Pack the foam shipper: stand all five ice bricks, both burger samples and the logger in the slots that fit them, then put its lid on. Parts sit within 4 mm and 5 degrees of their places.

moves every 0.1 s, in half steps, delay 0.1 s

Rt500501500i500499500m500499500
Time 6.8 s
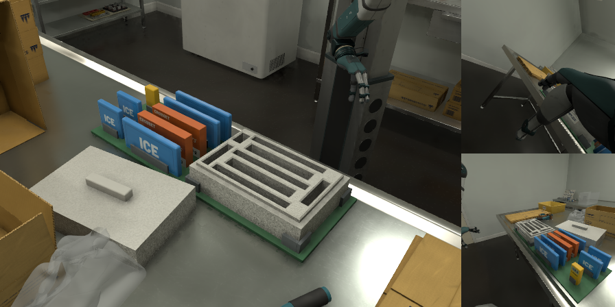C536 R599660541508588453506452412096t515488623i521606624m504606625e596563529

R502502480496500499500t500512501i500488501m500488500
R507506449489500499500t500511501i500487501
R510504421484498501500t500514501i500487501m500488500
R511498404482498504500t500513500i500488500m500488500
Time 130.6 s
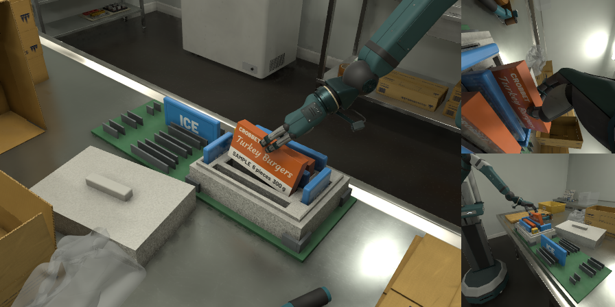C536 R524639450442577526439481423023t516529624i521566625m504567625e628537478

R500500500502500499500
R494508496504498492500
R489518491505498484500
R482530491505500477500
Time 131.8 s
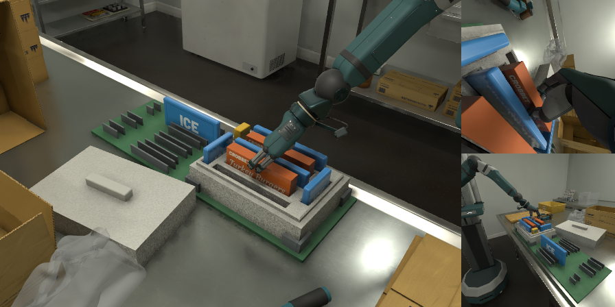C536 R519652448462587531435499424022t514529624i521566625m505567624e619547476

hold
Rt501516496i500490497m500494498
R502500499t500505499i500496499m500498499
Rt500499500i500501500m500501500
Rt500497500i500503500m500503500
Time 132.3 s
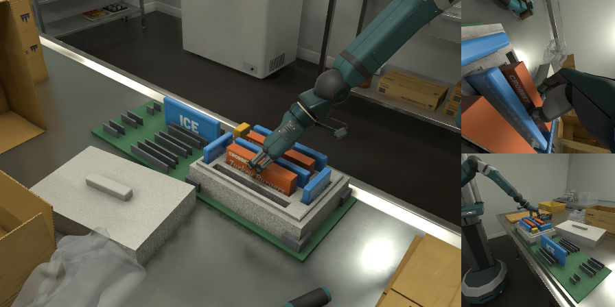C536 R519652448463587531435499424025t515528624i521567625m505568625e619548476

Rt500496500i500504500m500504500
hold
Rt500496500m500501500
R501500502t500496500m500499500
R501498502t500495500
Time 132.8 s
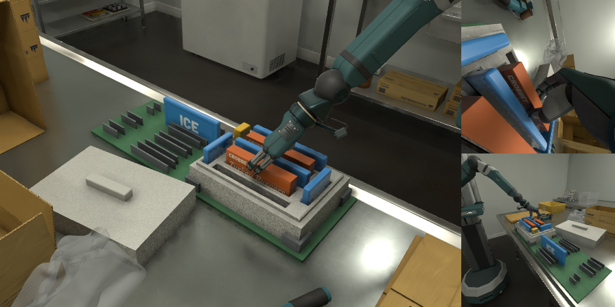C536 R519652448462587531435499424029t515526624i521571625m505571625e619548476

R503482501
R503466497500500500500t499494500
R510452480500498500500
R519452460500494500500t500498500
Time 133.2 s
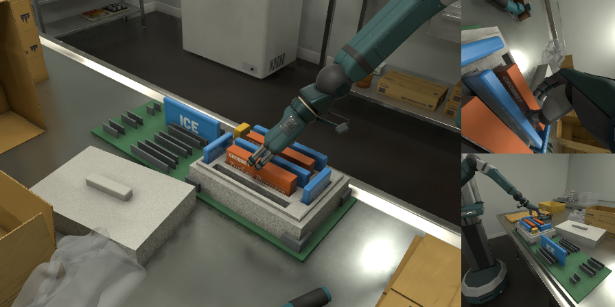C536 R520646447462587531436499423034t514521624i521571625m505570625e622544476

R532470435499490498500t501501500m500501500
R541490420499488498500i500501500
R548502413499486498500
R550504413499486498500m499501500
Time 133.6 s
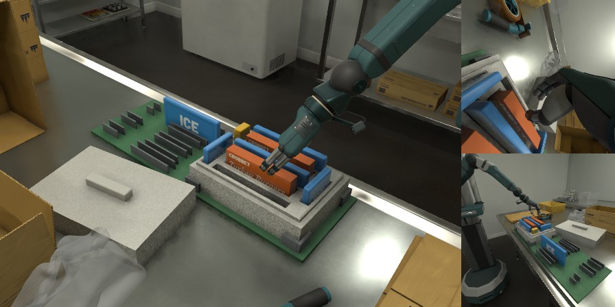C536 R527643432461588527443499418034t515522624i521572625m505571625e626541471

R554506413499486498500t500500501m499501501
R555506417499486498500
R552506427499488498500
R542502442499490498500
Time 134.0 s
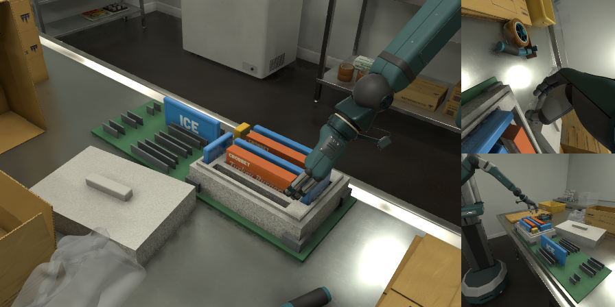C536 R539644414459589522452499412035t515522625i521572625m504572626e630540465

R527502466499494498500
R512500486
hold
hold
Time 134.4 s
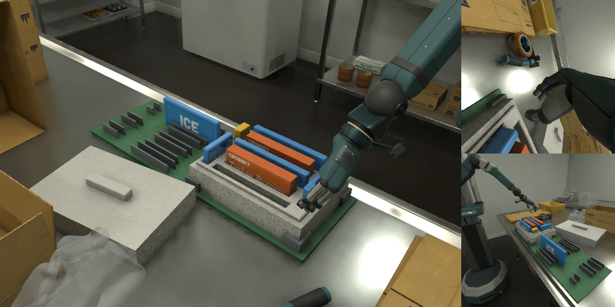C536 R541644411460589521453500411035t515522625i521572625m504572626e631540463

hold
B505500498
R500500500 B515500495
B527500491
B537500486
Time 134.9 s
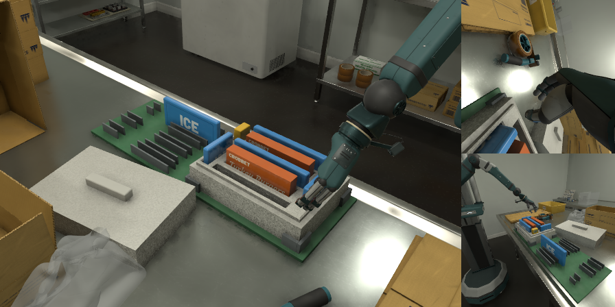C536 R538644414460589521453500412035t515522625i521572625m504572626e627540467

B547499482
B555499480
R499500503 B562499479
B567499477
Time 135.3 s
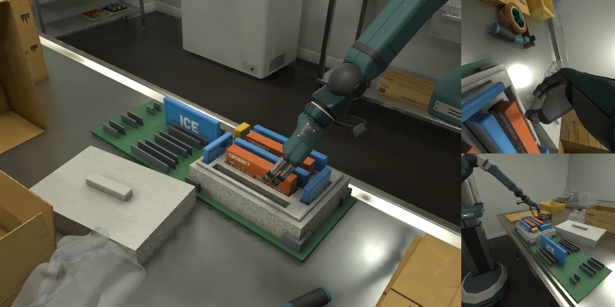C536 R521644437461589523449500414035t515522625i521572625m504572626e611540487

B570498475
B571498475
B570498477
B568499478
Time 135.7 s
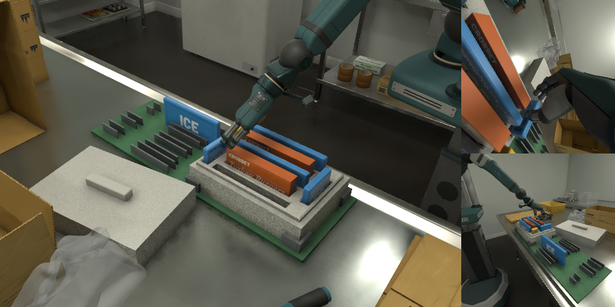C536 R498644471463589526442500418035t515522625i521572625m504572626e592540514

B564499479
B558499480
B550499482
R503498497 B541499486
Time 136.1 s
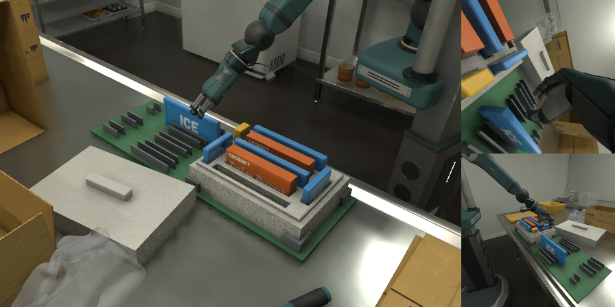C536 R480644502464589528438500422035t515522625i521572625m504572626e577540538

B530499490
B519500494
hold
hold
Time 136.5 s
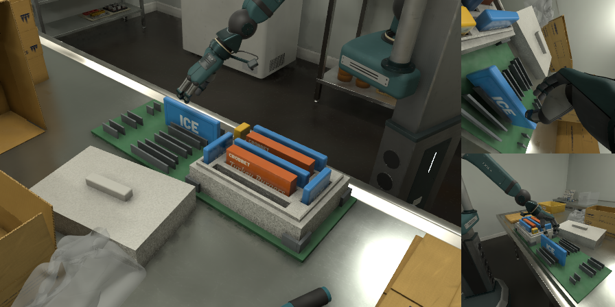C536 R473644516465589529436499423035t515522625i521572625m504572626e572540547

hold
R500516500t501504499i500499500m500498499 B501500500
R498532501t501511498i500494499m500496499
R497540499t501504500i500498500m500498500
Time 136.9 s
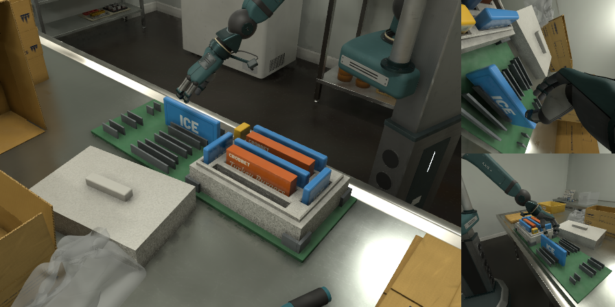C536 R473647516465589529436500423030t515526624i521570625m504570625e571542547

R499536498t501509498i500494499m500497499
R501536497t499500500i500499500m500499500
R502536499t499496500i500500501
R500530500i500502501
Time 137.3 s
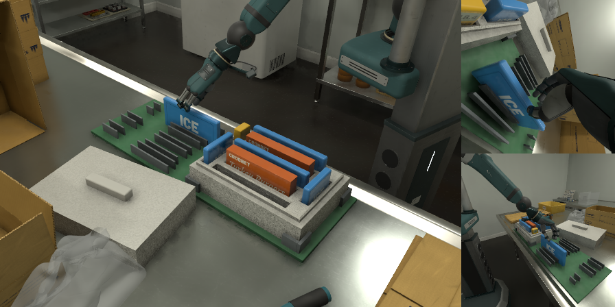C536 R473654515465589529436500423022t516531623i521566625m504568625e568546545

R500522500t500496501
R500512500
hold
hold
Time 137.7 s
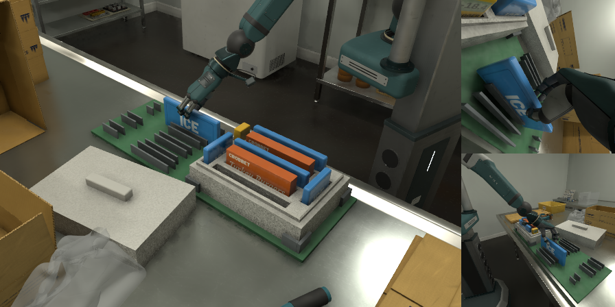C536 R473658515465589529436499423028t515525624i521568626m504568625e566548545

hold
Rt500505500i500494500m500496500
hold
Rt500505500i500494500m500496500
Rt500504500i500494500m500496500
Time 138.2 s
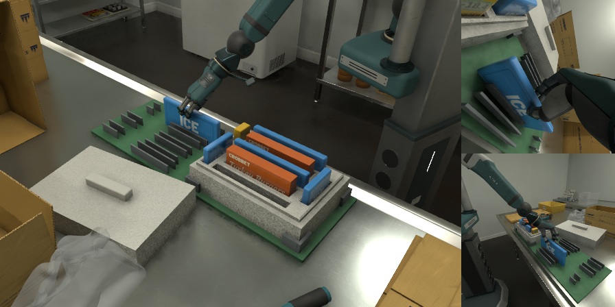C536 R473658515465589529436499423019t515530624i521563626m504564625e566548545

Rt500504500i500494500m500496500
Rt500499500i500499499m500496500
Rm500495500
Rt500503499i500496499m500501500
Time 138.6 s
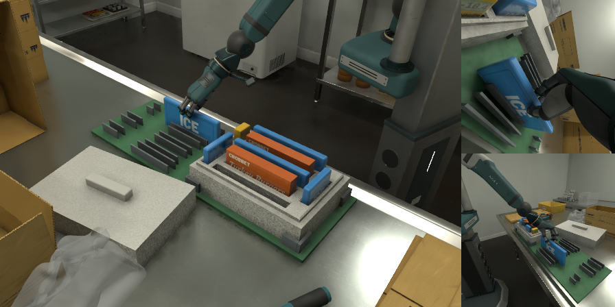C536 R473658515465589529436499423016t515529625i521561625m504560625e566548545

Rt501512497i499491498m500499499
Rt502520494i499486496m501497498
Rt502524492i499483494m501493497
hold
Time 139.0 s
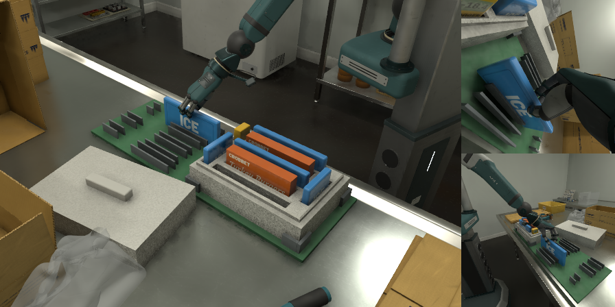C536 R473658515465589529436499423013t515532624i521559626m504560625e566548545

R503490501
R503470501
R500440500i498483493
R500412500
